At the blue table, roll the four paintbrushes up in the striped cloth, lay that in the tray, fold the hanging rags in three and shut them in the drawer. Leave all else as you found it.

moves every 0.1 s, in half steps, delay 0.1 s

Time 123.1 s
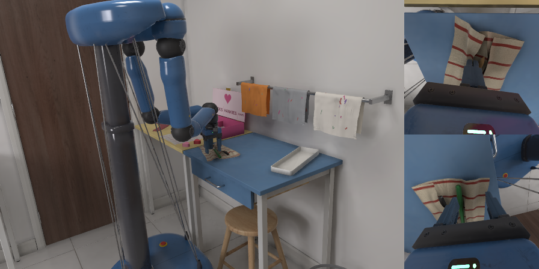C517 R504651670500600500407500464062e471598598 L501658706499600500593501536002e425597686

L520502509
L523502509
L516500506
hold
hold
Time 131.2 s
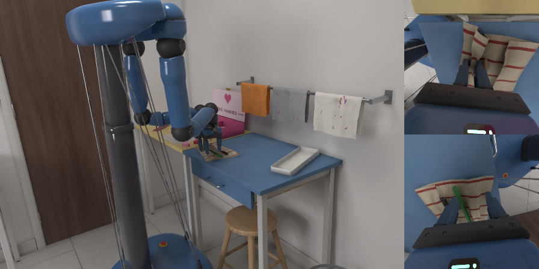C517 R504651670500600500407500464062e471598598 L490659702500600500593500536019e413598683

L500506500500500500510
L500506500500500500505
hold
hold
L497504499500500500505
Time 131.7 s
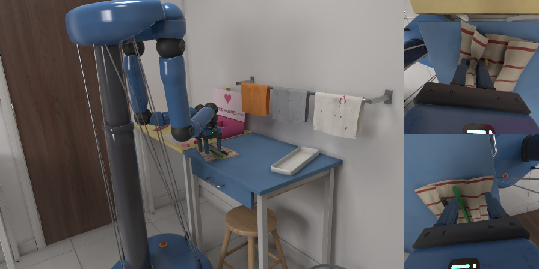C517 R504651670500600500407500464062e471598598 L490659702500600500593500536024e413598683

L496504500
L494504499500500500511
L493506497
L493506497500500500517
L492506498
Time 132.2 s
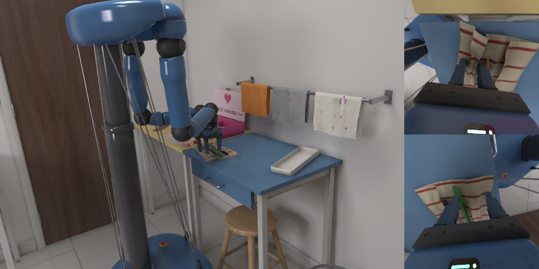C517 R504651670500600500407500464062e471598598 L490659702500600500593500536040e412598683

L492506498500500500506
L492506498
L491506496500500500505
L491506496
L492506498500500500506
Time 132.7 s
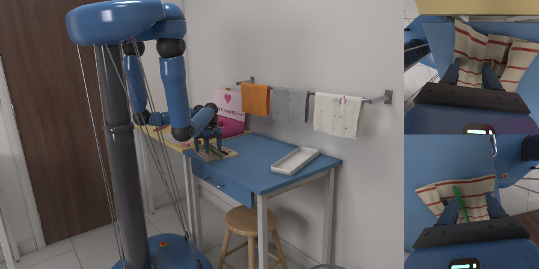C517 R504651670500600500407500464062e471598598 L488659702500600500593500536051e411598683

L492506498
L492506498500500500506
L492506498
L492506498500500500506
hold
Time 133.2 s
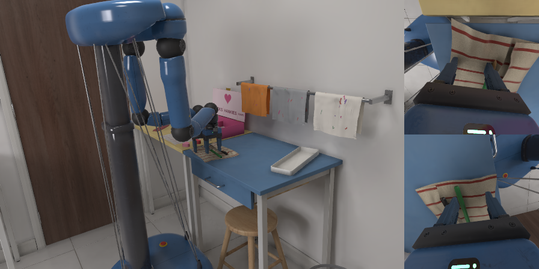C517 R504651670500600500407500464062e471598598 L487659701500600500593500536062e410598683

L494508499
hold
hold
L497506499
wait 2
R508502502500500500494 L497498499
R517504504 L496492500
R518502503 L498490501
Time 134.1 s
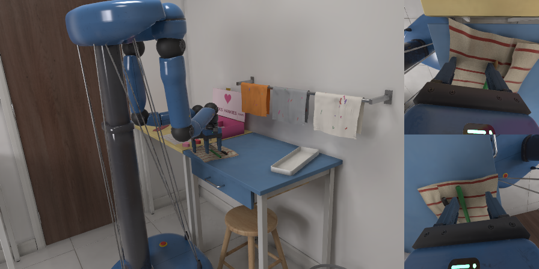C517 R505651671500600500407500464062e472598599 L486659701500600500593500536068e409598682

R517502501 L498490501502500499496
R514504500 L496494500
R513504501500500500494 L496498500500500500494
R511504502 L496498500
R509504504502500499494 L494500502500500500495
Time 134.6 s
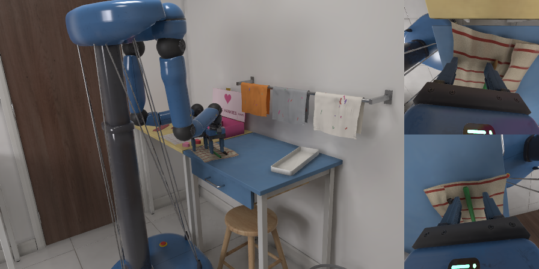C517 R509652671500600500407500464050e473597600 L486657701500600500593500536062e408598682

R508504502 L491500501
R506502501500500500494 L488500500500500500496
R503502501 L487500501
R502502499500500500494 L488500503500500500496
R500502500 L487500501
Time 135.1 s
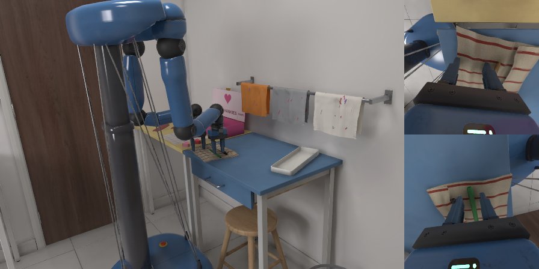C517 R511653672500600500407500464032e473597601 L483657702500600500593500536049e405598681

R501502502 L485500502500500500497
R501502502 L483500503
R500504500 L484500501
R500506500 L490500499
R500508500500500500497
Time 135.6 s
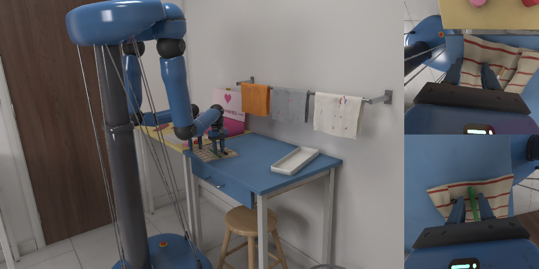C517 R512654672500600500407500464032e474597602 L479657702500600500593500536046e402597680

R500510500
R500514500
R500516500
R499514498 L500500500
R500508500
